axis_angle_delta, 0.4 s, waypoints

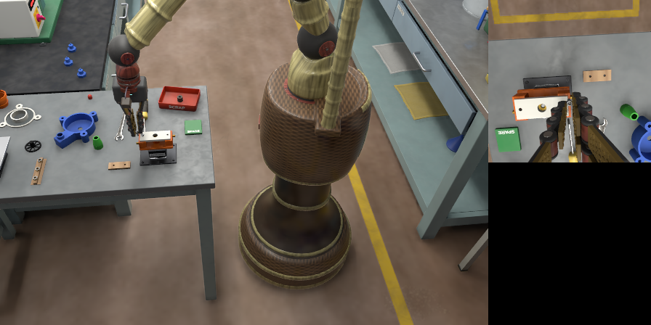R 565 299 993, 3 1 -100, 98 21 3, 7. Base. Camera 140 1290 1974, 6 -67 -74, -99 -11 2

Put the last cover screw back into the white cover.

position: -7.7 -4.4 -1.0; rotation: -0.18 0.26 -0.95 2.0; gripper: 0.0
base: 0.0 0.0 0.0
